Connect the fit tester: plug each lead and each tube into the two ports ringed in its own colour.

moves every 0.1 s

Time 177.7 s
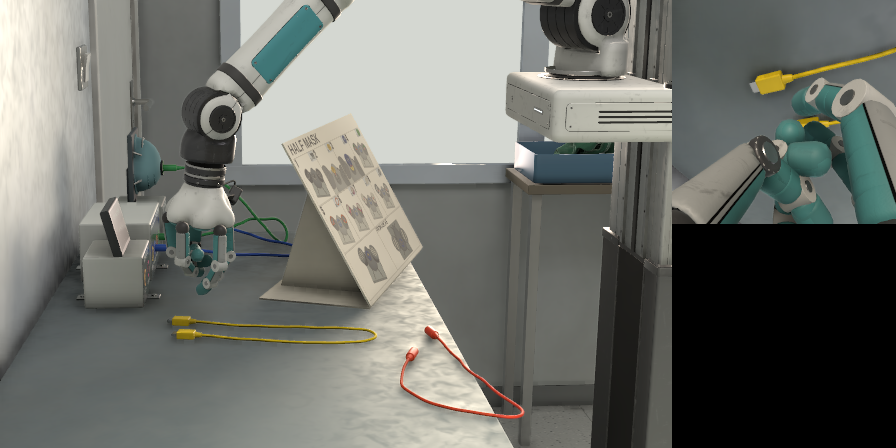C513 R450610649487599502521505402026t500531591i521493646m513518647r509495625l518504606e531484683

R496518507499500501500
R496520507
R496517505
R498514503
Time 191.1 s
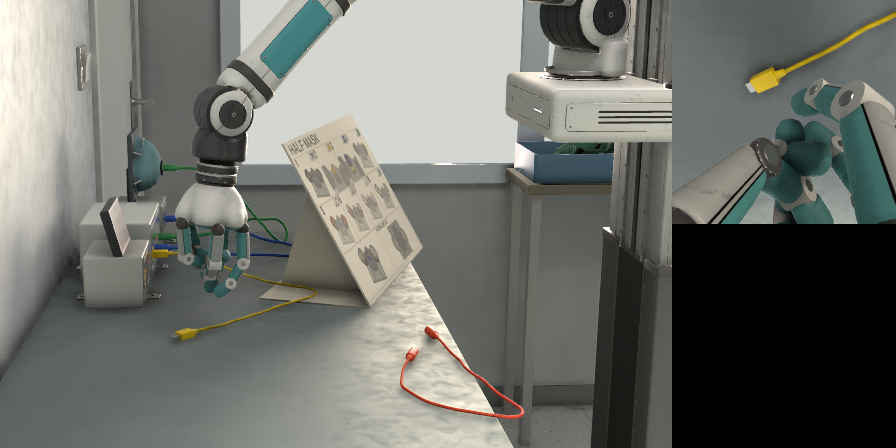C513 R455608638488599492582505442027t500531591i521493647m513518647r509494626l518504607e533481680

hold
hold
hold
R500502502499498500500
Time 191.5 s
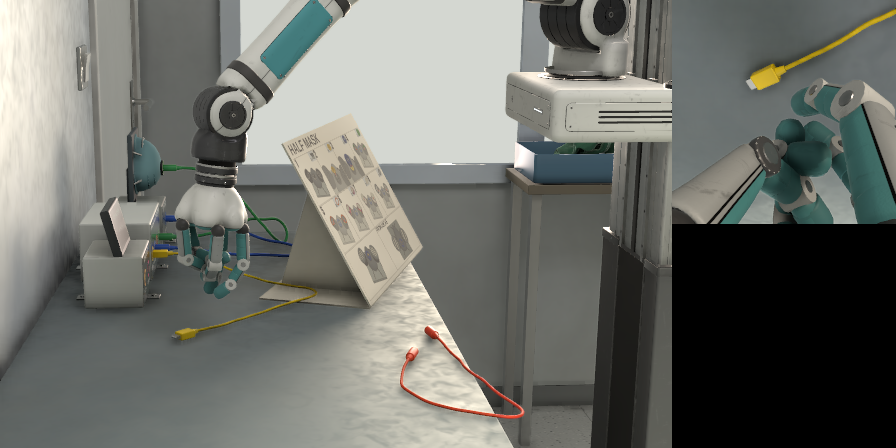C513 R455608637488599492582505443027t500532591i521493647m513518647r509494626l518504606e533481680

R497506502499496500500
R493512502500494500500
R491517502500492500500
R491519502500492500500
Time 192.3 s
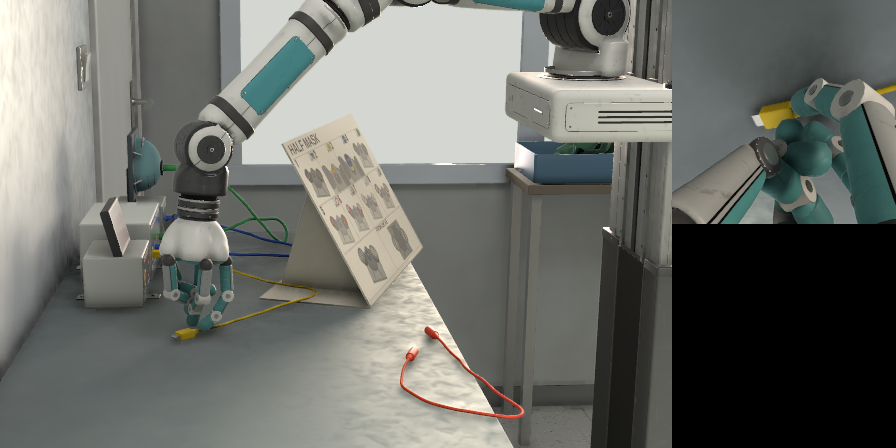C513 R450621637491599490590504457027t500532591i521493647m513518647r509494626l518504606e528496680

R499508500
R500503500499500501500
R501500501
Rm501501500
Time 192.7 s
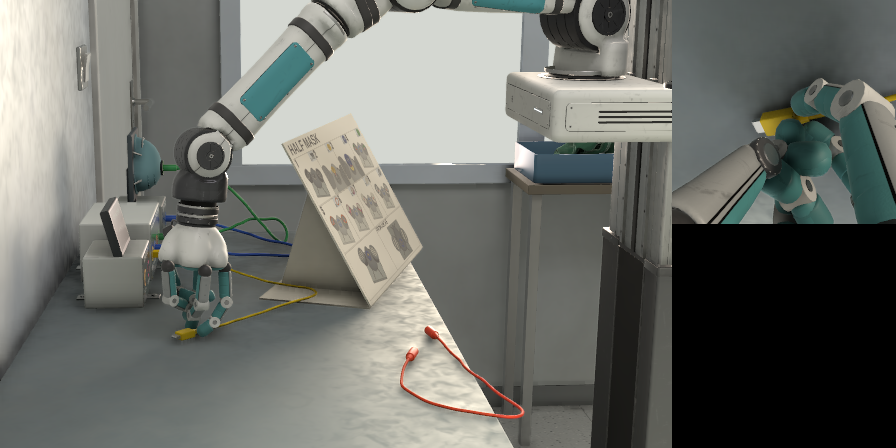C513 R449623637490599489590504457027t500532591i521493646m513518646r509494626l518504607e528498680

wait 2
R501500501m502501500
R501500502i501500501
Ri502499501
Ri503499501m502501501
Ri504499502m502501502
Ri505498502
Ri494502500m497495500
Ri494502500m496495500
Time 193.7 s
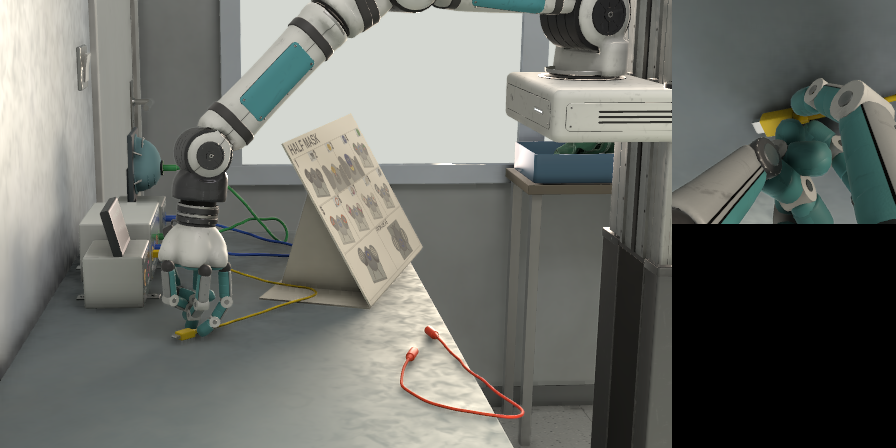C513 R449622637490599489590504457027t500531591i521493647m513518647r509494626l518504607e528498680

hold
Rm496496500
Rm496496500
Rm496496500
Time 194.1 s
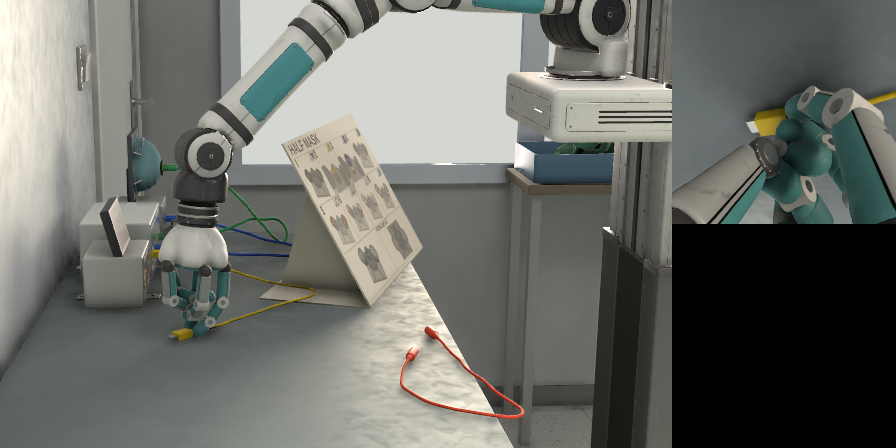C513 R449623637491599490590504457022t500532591i515495647m509513647r509494626l518504607e528498680

Ri499501500m497495499
R501500501i498501500m497493498
hold
Rm499495499
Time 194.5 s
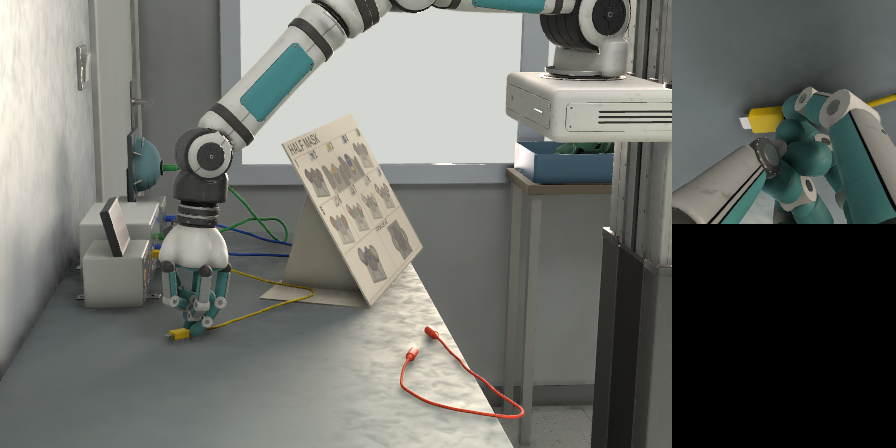C513 R449623637491599489590504457019t500531591i514494647m505509647r509494626l518503606e528498680

hold
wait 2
R501499501m500497499
R501498501
R501494501m501497500
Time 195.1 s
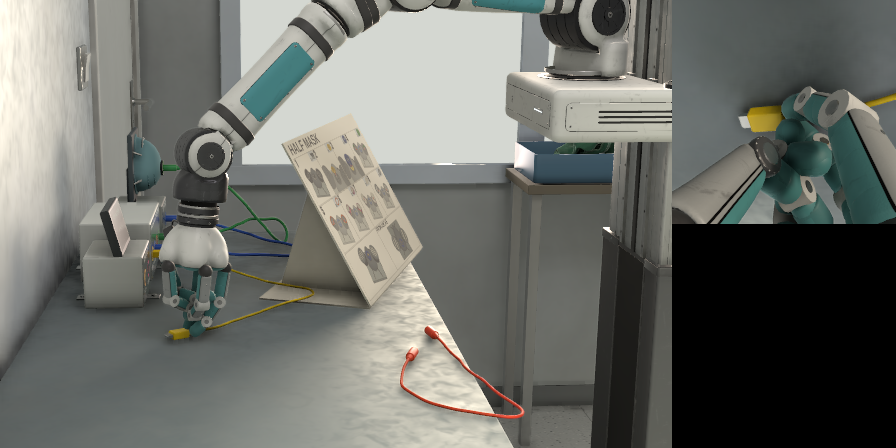C513 R449623637491599489590504457019t500532591i513493647m505509647r509494626l518504606e528498680

R500489503
R499484509500503500500i498501500
R498481516500506500500i498501500m497496498
R497484526500510499500
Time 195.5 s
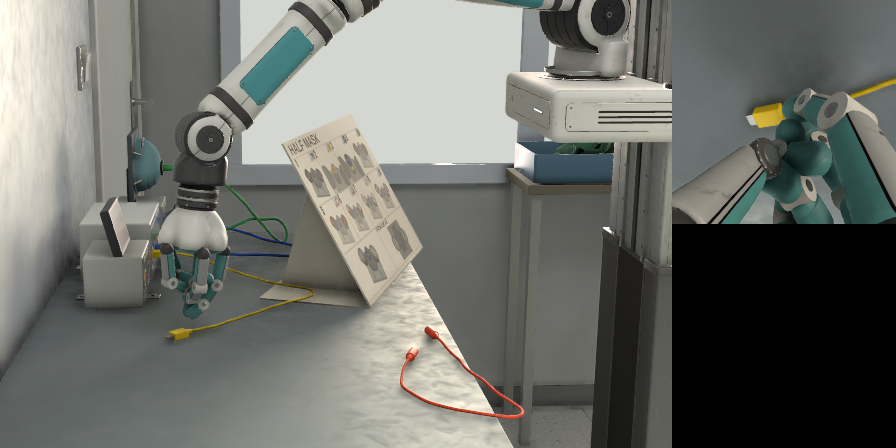C513 R448616641490599490587504452017t500531591i513494647m504506647r509494626l518504607e528493682

R496488535501513499500
R495491542501516499500
R495491543500517499500m499498499
R497491544500517499500
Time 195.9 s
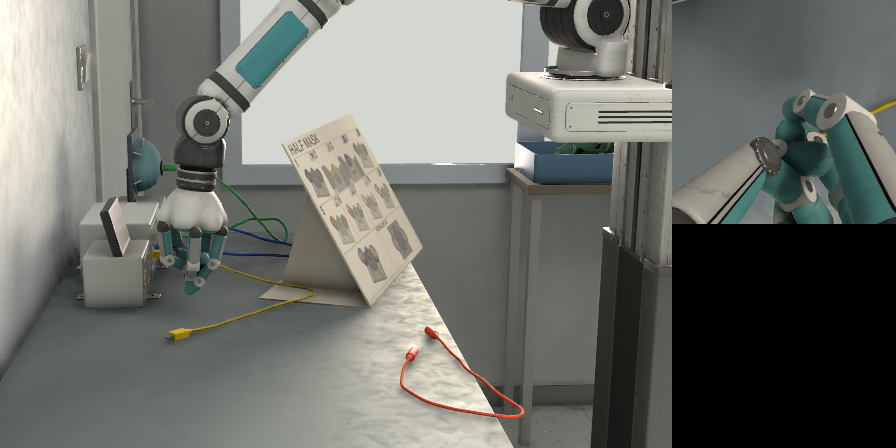C513 R446613659490599493574503432015t500532591i513494647m502504646r509494626l518504606e527486690

R498491544501516499500i499501499
R498493542501516499500
R497495538500515499500
R493501530500511499500
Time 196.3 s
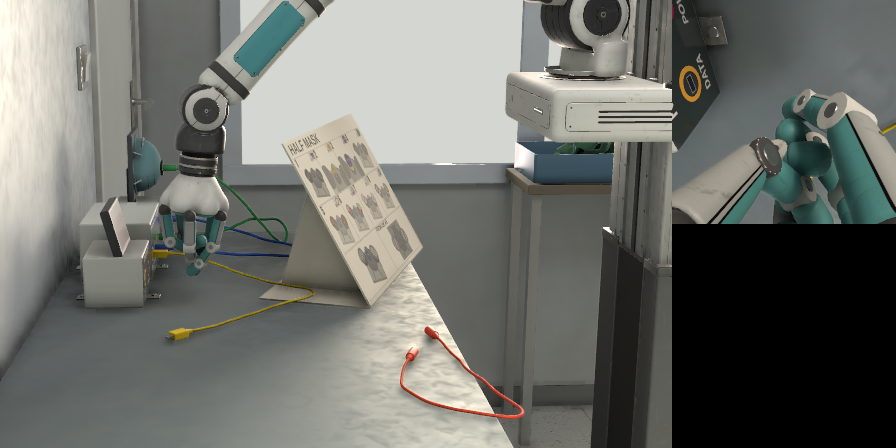C513 R445611676490599496557502418015t500531591i513494647m502504645r509494626l518503607e526481698

R488505521500508500500
R488507511
R491505504501502500500
R496502501
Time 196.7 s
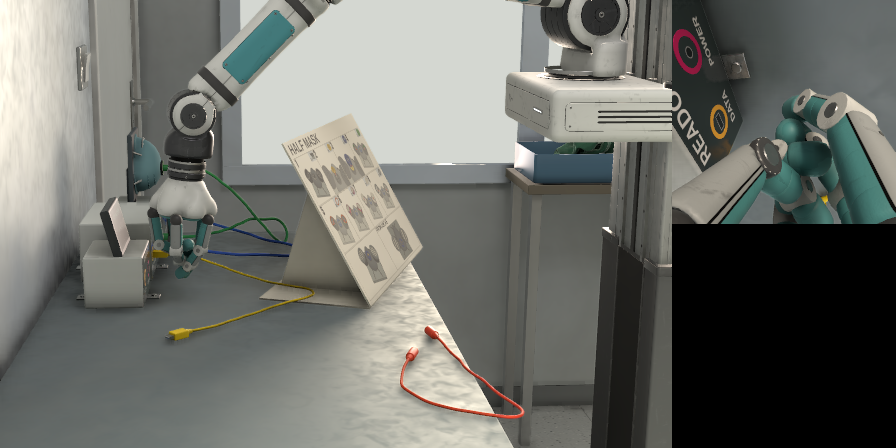C513 R440613680490599497552502415015t500532591i513494647m502504645r509494626l518504607e524486700

R500500501500500500500
R501498501
hold
Ri506499500m504504501
hold
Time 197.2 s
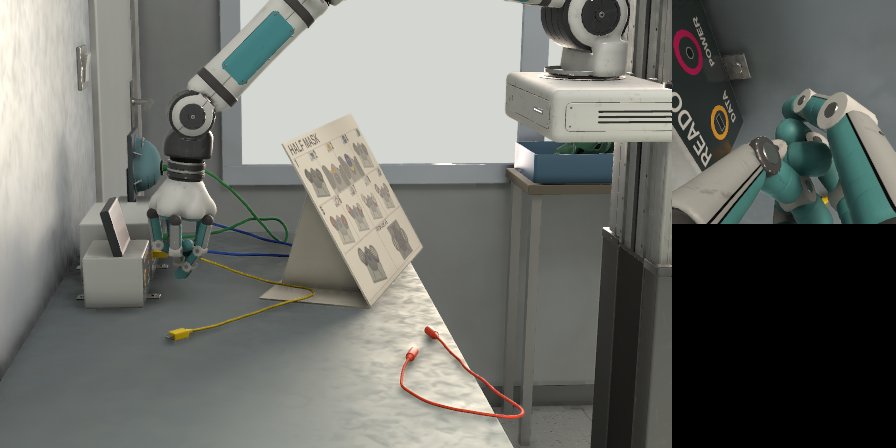C513 R440613680490599497552502415015t500531591i513494647m502504645r509494626l518503606e524487700

Ri506499500m504504501
Ri505499500m504505501
Rm503505501
Rm503505501
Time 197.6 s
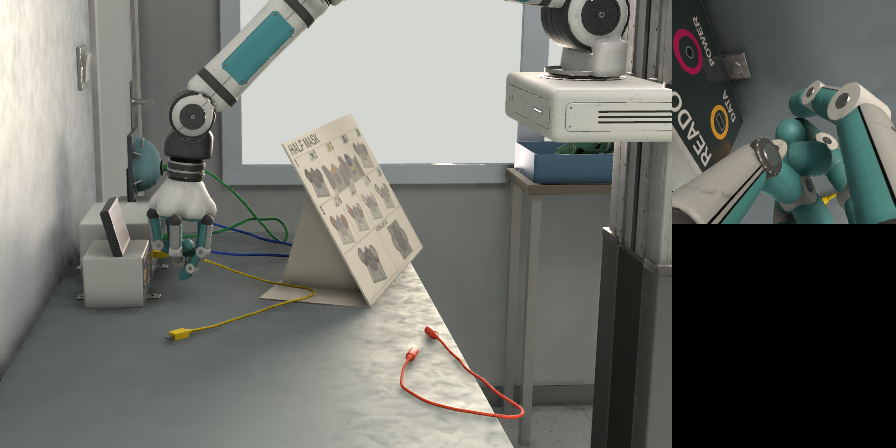C513 R440613680490599497552502415020t500532591i520493647m507509646r509494626l518504607e524487700

Ri502500500m503505500
Ri501500500m504505500
Rm504505500
Rm504505500
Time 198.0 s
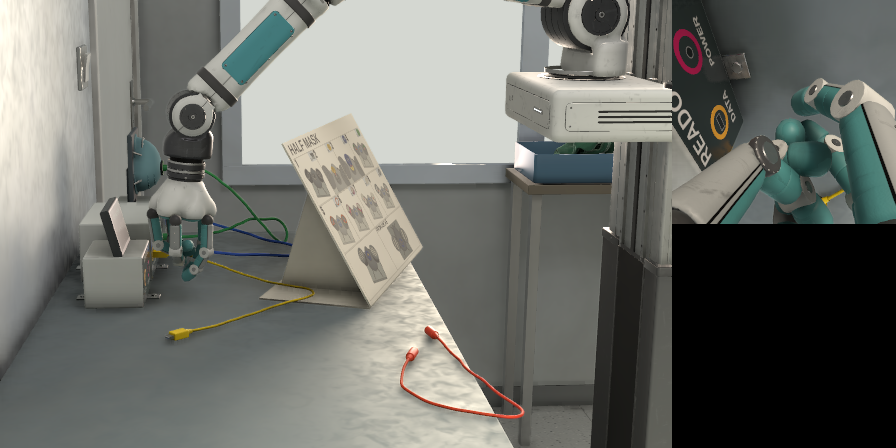C513 R440613680490599497552502415024t500532591i521493647m511515647r509494626l518503606e524487700

hold
hold
R502497497500499500500
R504494492500498501500
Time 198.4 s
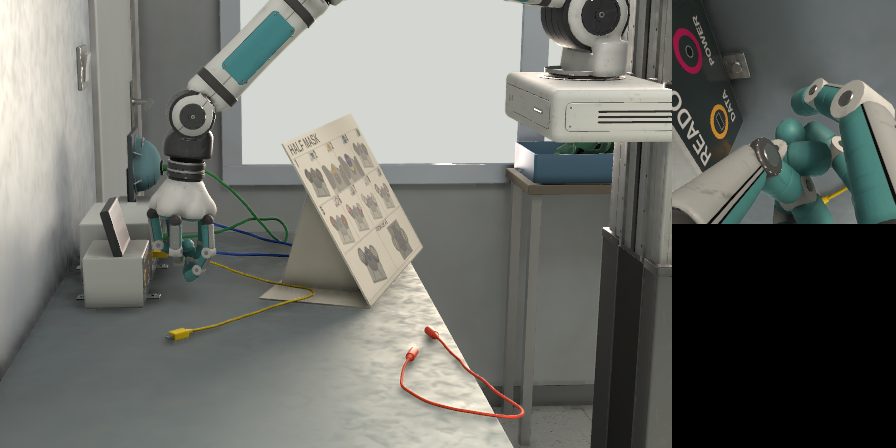C513 R440613679490599497552502415027t500532591i521493647m513518646r509494626l518504607e524486700

R507491485500496501500
R509488478500494501500
R511486470499492501500
R513485463499491502500
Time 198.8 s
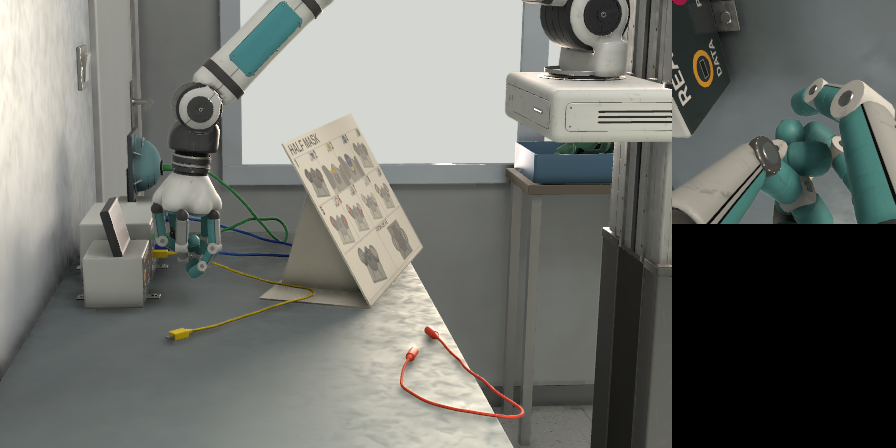C513 R443609670489599496559503420027t500532591i521493647m513518646r509494626l518503606e526482696

R517489457499490502500
R517493454499489502500
R517500455499489502500
R515504458499490502500
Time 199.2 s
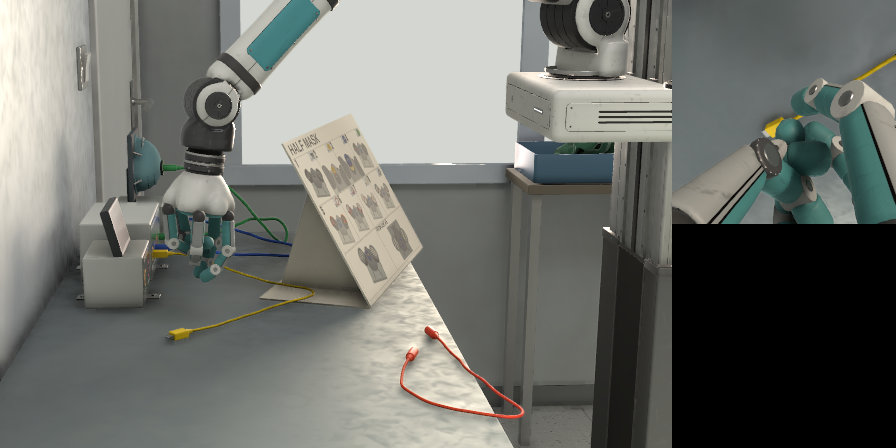C513 R450606650487599493571505430027t500531591i521493647m513518646r509494626l518503607e531479687

R513507466499491501500
R511507474499493501500
R508505482499496501500
R505502489499497501500
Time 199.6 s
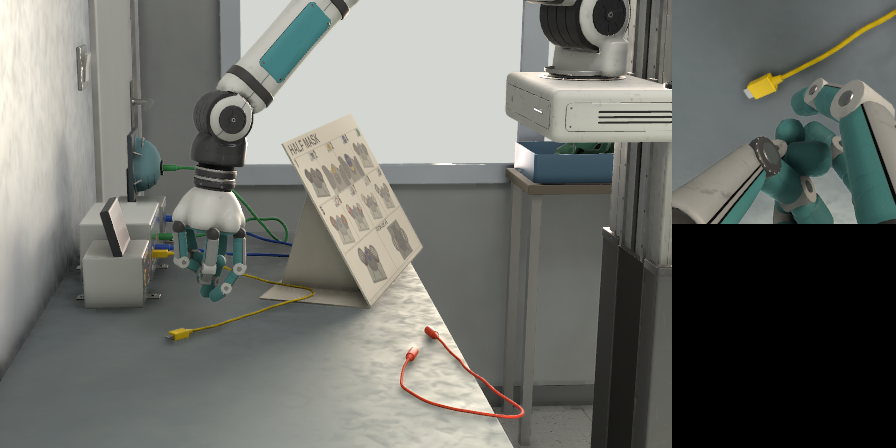C513 R454609637486599491578505437027t500532591i521493647m513518646r509494626l518504606e533482681

R503501495
hold
hold
hold
R499501502500499500500
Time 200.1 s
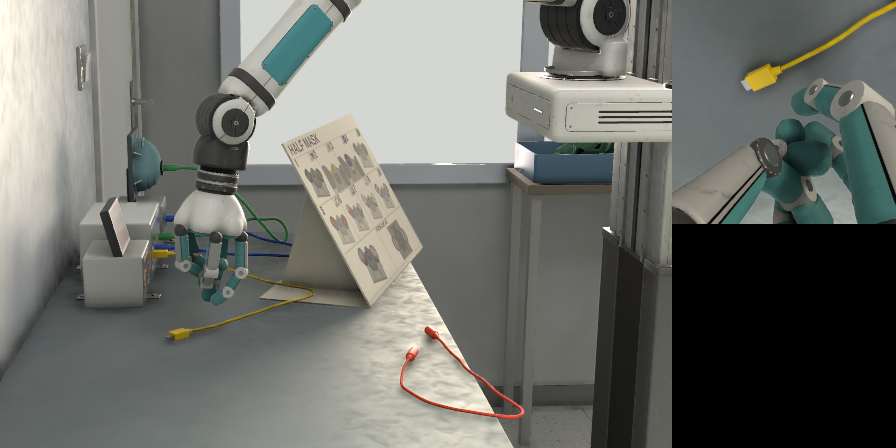C513 R454610636486598490579505439027t500531591i521493647m513518646r509494626l518503607e533483680

R496504502500497500500
R492508503500494500500
R490511504500491500500
R490514503500491500500
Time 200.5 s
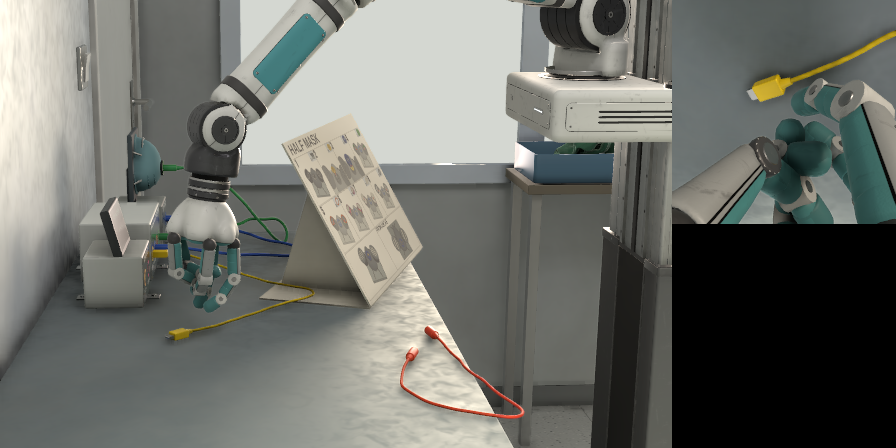C513 R451614637487599489584505446027t500532591i521493647m513518646r509494626l518504606e530488680

R490515502500492500500
R493514502500495500500
R496512501500497501500
R498509500
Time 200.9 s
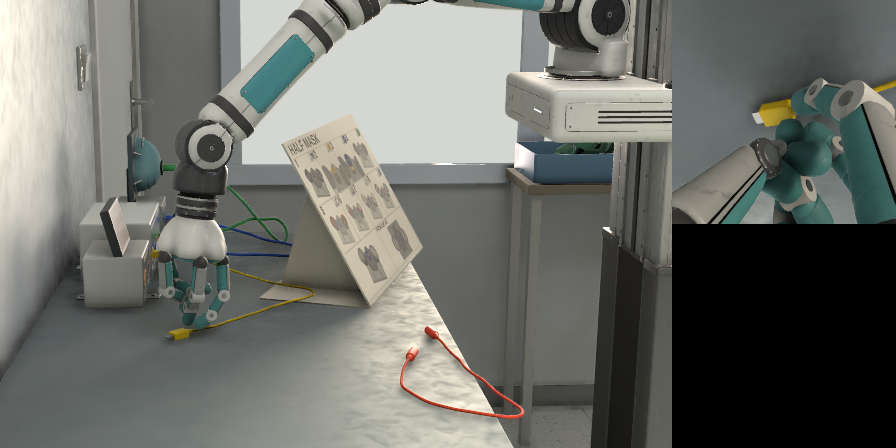C513 R448620637488599488588505452027t500531591i521493647m513518646r509494626l518503607e528496681

R499507500499499500500
hold
hold
R501499501
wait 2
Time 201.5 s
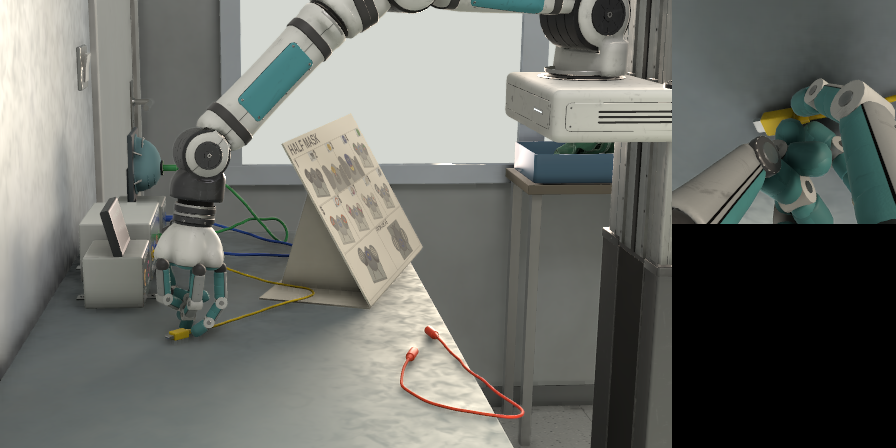C513 R447622637488598487588505454027t500531591i521493647m513518646r509494626l518503606e528498681

hold
R502500501i501499500
hold
Ri502499500
R501499501i503500501m500500501
hold
Ri495504500m497495500
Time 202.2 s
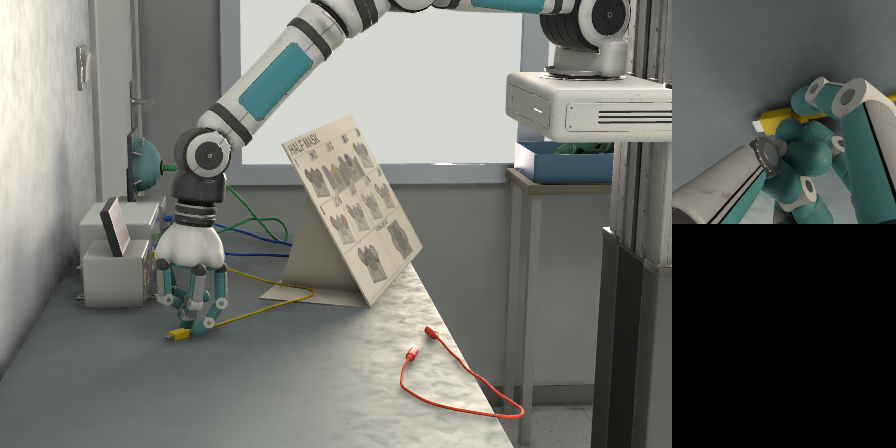C513 R447622637488598487588505454027t500532591i522493646m513518647r509494626l518504606e528498681

hold
Rm496495500
Ri495502500m496496500
Ri494501500m496496500
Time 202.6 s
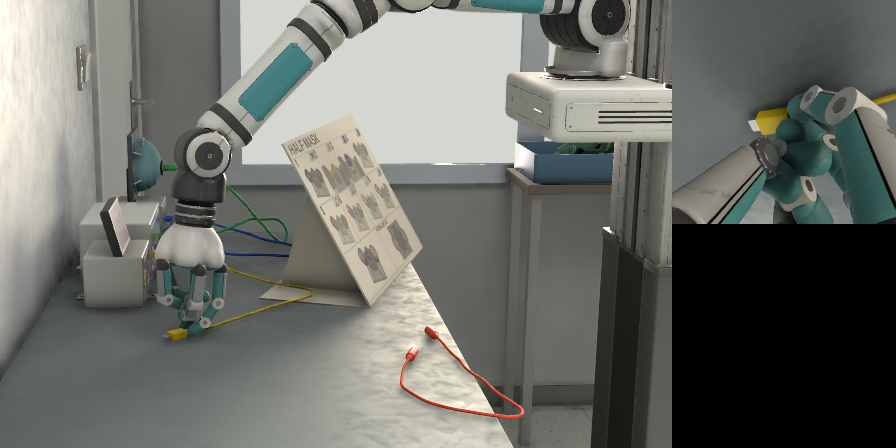C513 R447623637488598487588505454023t500531591i516495647m509513647r509494626l518503607e528498681

Ri494501500m497496500
Rm500497499
Ri497501499m503498498
Ri501501499m508502500
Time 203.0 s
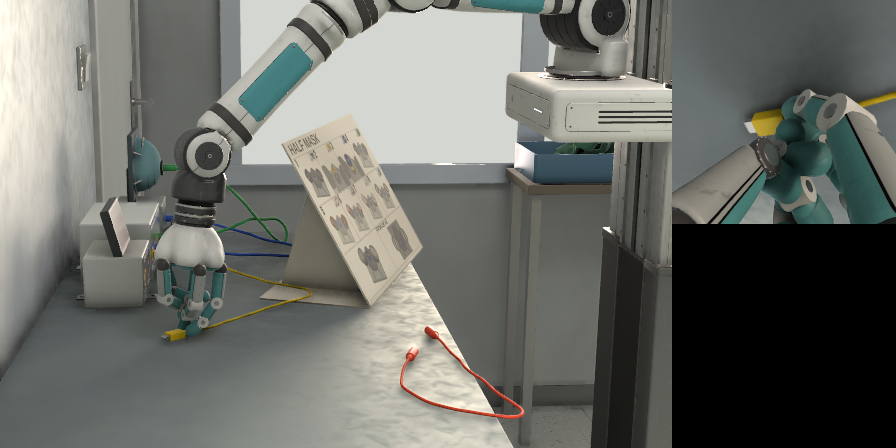C513 R447623637488598487588505454021t500532591i512495647m507512646r509494626l518504606e528498681

Ri506500500m509501500
Ri507501500m508502500
Ri507502500m505502500
Ri506502500m500502501
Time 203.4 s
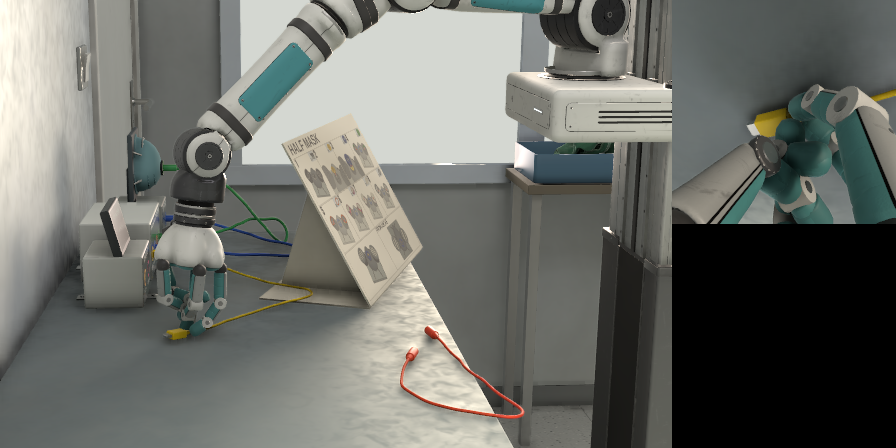C513 R447623636488598487588505454026t500532591i517495647m515513646r509494626l518503606e528498681

Ri503501500m496501501
Ri499500501m491499500
Ri495498501m489501500
Ri500499500m493502500
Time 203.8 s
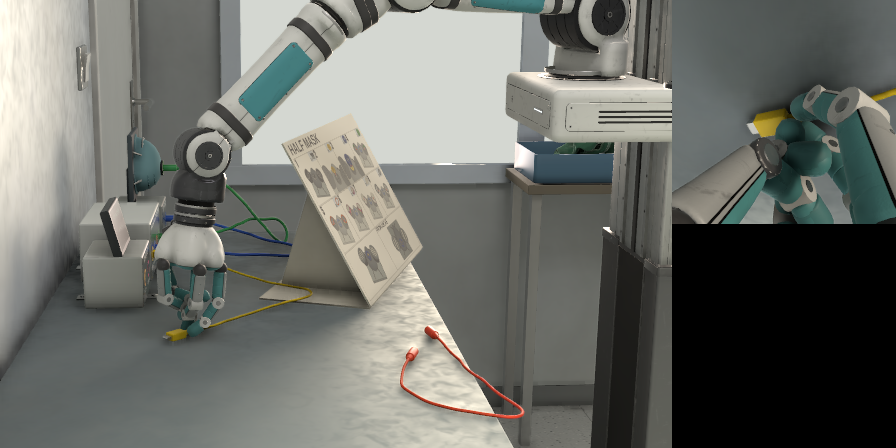C513 R447622637488598487588505454023t500532591i518496647m508514647r509494626l518504607e528498681

Ri506499500m502502500
Ri506501500m507501500
Ri507502500m508500500
Ri507501500
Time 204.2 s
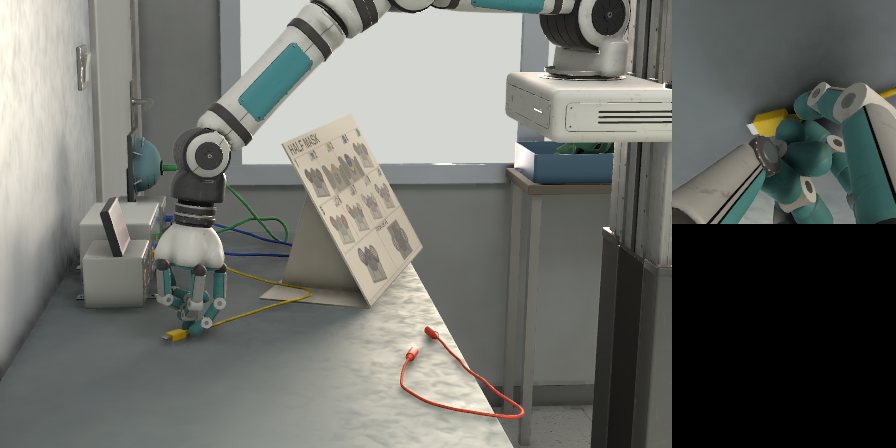C513 R447623636488598487588505454025t500532592i522497646m511515647r509494626l518503606e528498681

Ri507501500
Ri505499501m502501501
Ri502497502m503502501
Ri497496502
Ri492495501m503503501
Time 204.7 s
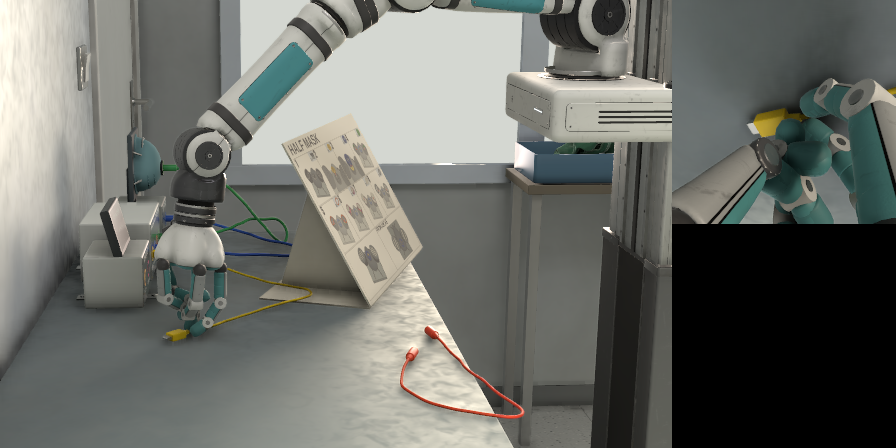C513 R447622636488598487588505454026t500532591i525497646m514516647r509494626l518504607e528498681

Ri492494500
Ri492496500m501502501
Ri498500500m499501501
Ri503504500m498500501
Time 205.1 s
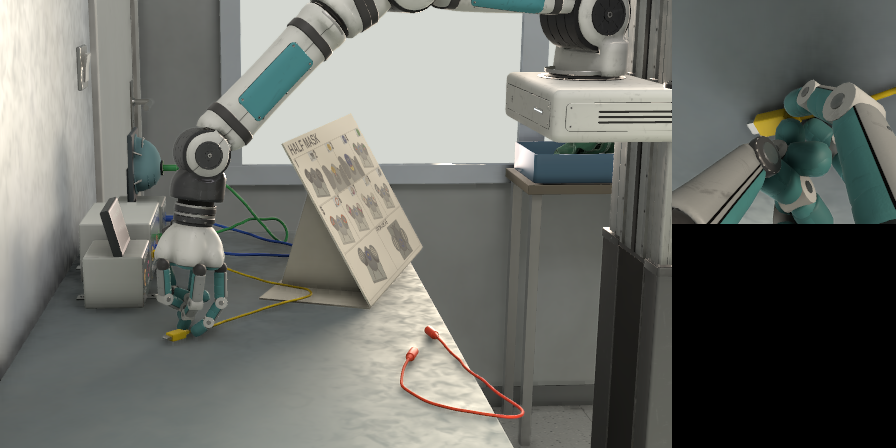C513 R447622637488598488588505454027t500532591i517491647m514516647r509494626l518504606e528498681

R499500500i505504500m497500501
R497500499i504503500m497499501
R498500499i503501500
Ri503501500m500501500
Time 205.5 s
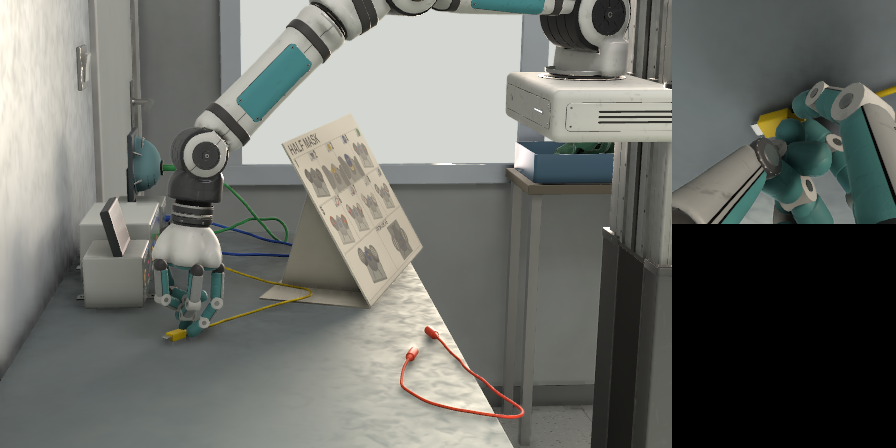C513 R446622636488599488588505454024t500531591i521496647m511514647r509494626l518503607e528500681

Ri503501500m503502500
Ri504501500m505503500
Ri499499501m502500500
Ri493498500m498496500
R501499501i492495500m495496500
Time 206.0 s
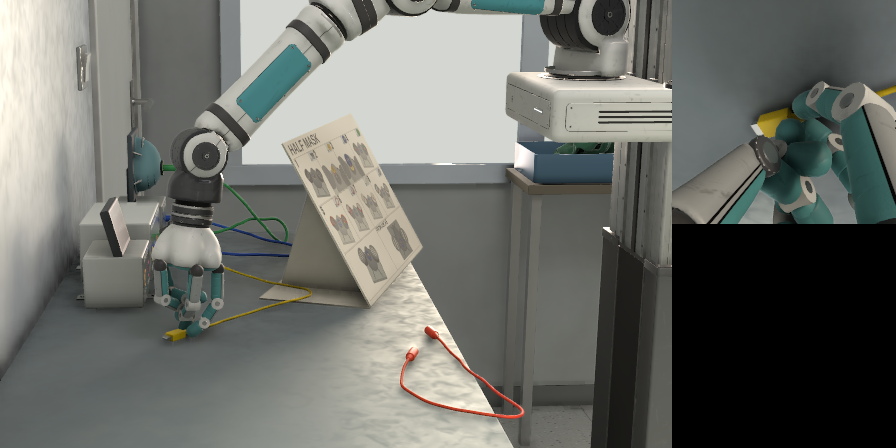C513 R446623636488599488588505454024t500532591i519495646m512514647r509494626l518503606e528500681

Ri492493500m494497500
Ri492496500m493498500
Ri496502500m494497499
Ri499505500
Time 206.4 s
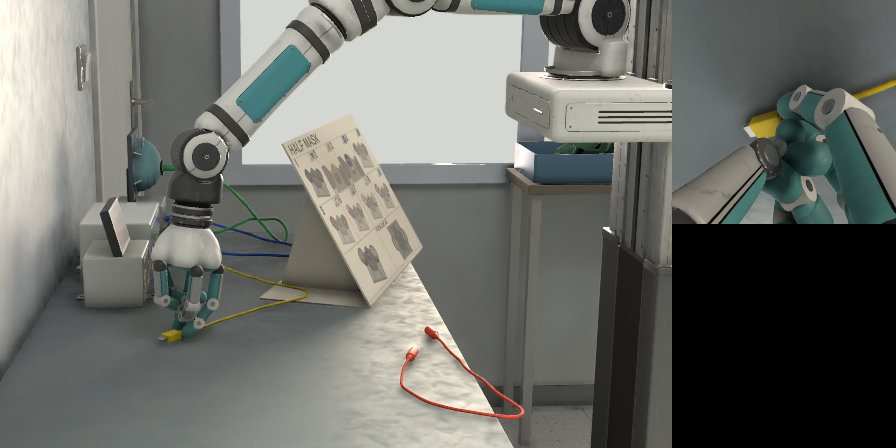C513 R446623636488598487588505454020t500532591i512491647m504510646r509494626l518504607e527500681

Ri501505500m500499500
Ri502505500m504501500
Ri503507500m508501500
Ri503508500m510500500
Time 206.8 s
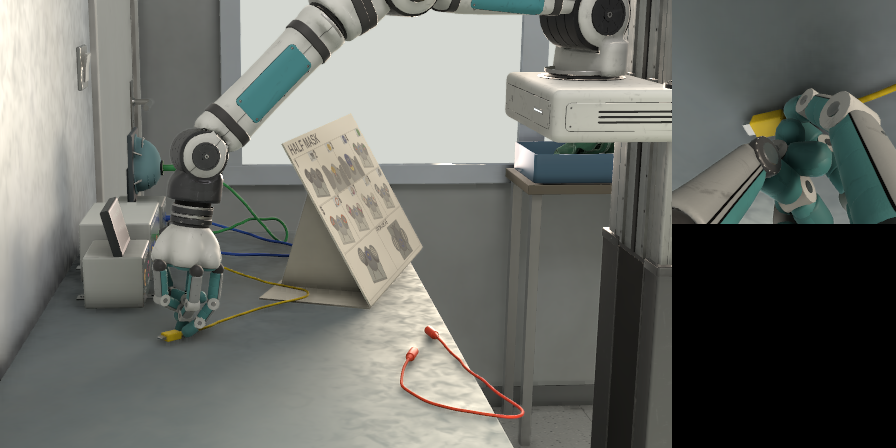C513 R446623636488598487588505454022t500532591i514496647m507512646r509494626l518504606e528500681

Ri503507499m510500500
R501499501i501505499m509499501
Ri498502499m505498501
Ri502501499m504500501
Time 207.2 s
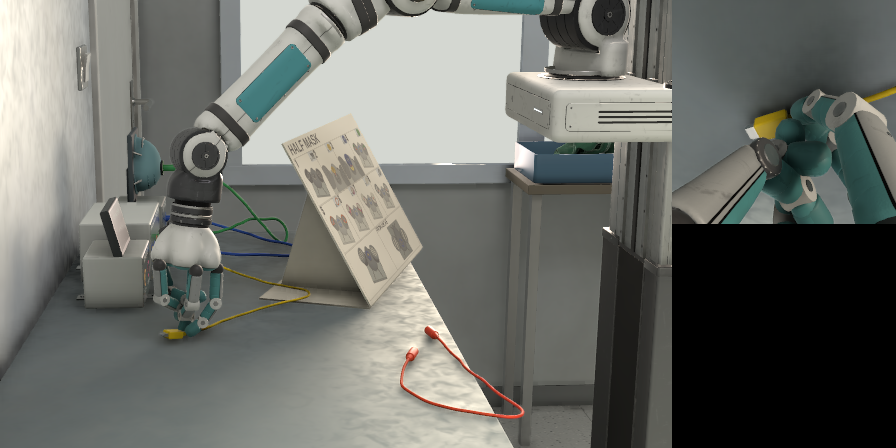C513 R446622636488598487588505454025t500531591i517499647m514512647r509494626l518503607e528500681

Ri506500500m506503500
Rm505503500
Ri506500500m504504500
Ri504499501m502506500
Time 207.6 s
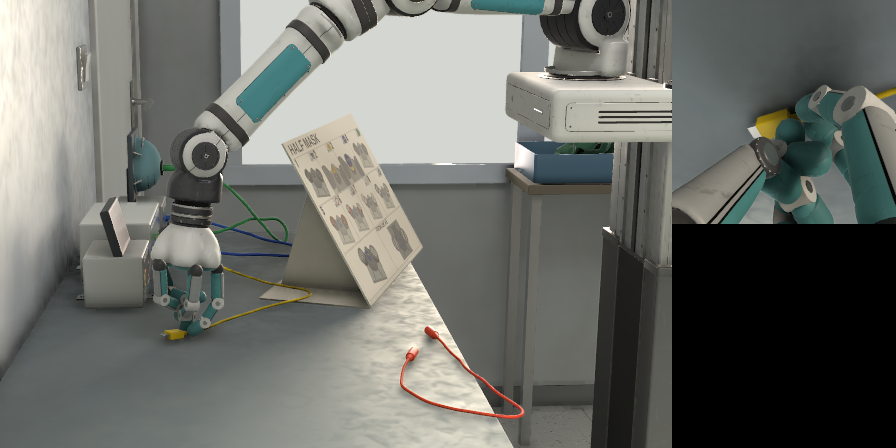C513 R446622636488598487588505454027t500532591i521499646m517514646r509494626l518504606e528500681

Ri503498501m500507500
Ri501497502m498508500
Ri498496502m496506501
Ri496496501m496501502
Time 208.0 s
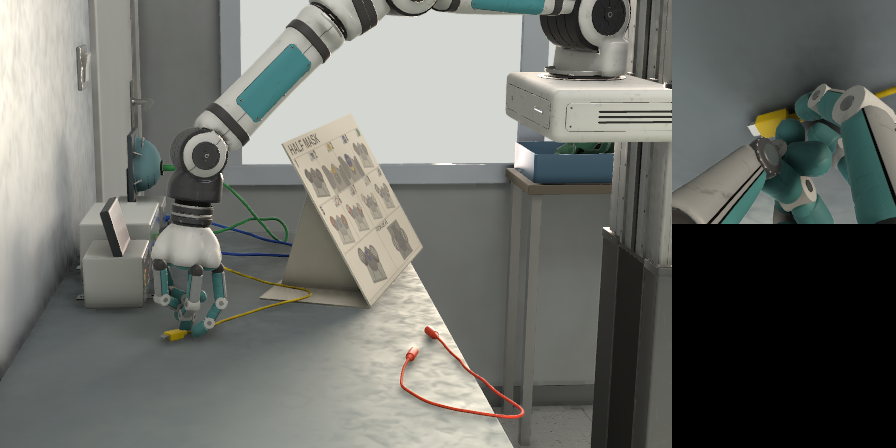C513 R446622636488598488588505454030t500531591i521498647m515521646r509494626l518503606e528500681

Ri495497501m499496501
Ri497498501m502491500
Ri500502500m504489499
Ri505504500m504489499
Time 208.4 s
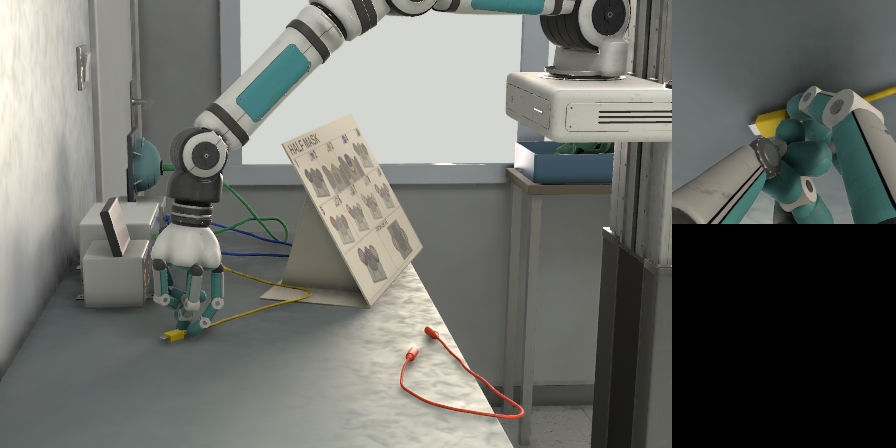C513 R446622636488599488588505454026t500532591i516495647m516513647r509494626l518504606e528500681

Ri508506499m502494499
Rt500497506i506505500m500500499r500494494
R501498502t500497507i504503500m499504500r500495495
R502496502i504504500m498505500
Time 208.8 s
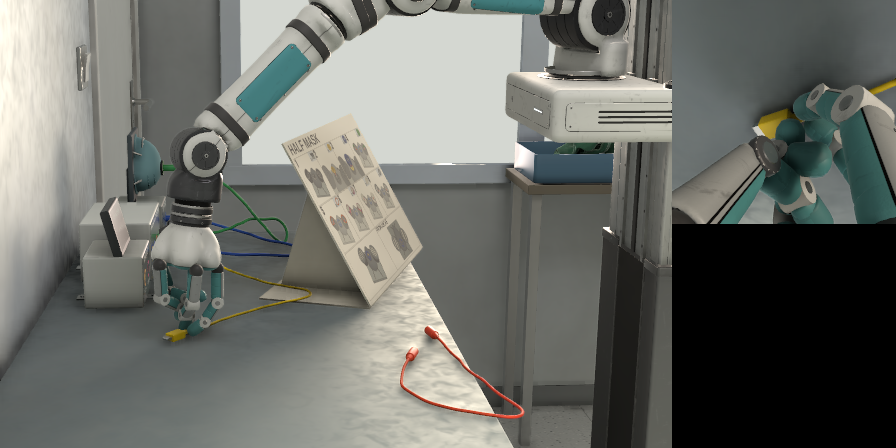C513 R446622636488599488588505454027t500531591i520497647m518513647r509494626l518504606e528500681

R502491502t500497509i503503501m498505500
R503487503t500498505i500499500m498503499r500495495
R503487503i499496500m498502500
R503490502
